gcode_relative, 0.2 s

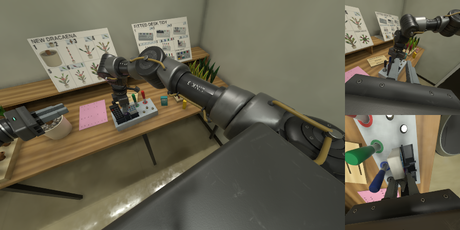R 668 -50 109, 0 15 -99, -100 4 0, 24. L 566 143 326, 34 -92 -21, -94 -35 0, 19. Base. Head -32 52. Camera 114 -40 658, 52 -33 -79, -53 -85 0

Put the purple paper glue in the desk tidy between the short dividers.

T1 G91 G1 X1.0 Y0.2 Z-12.5 A0.0 B0.0 C0.0 S21.6
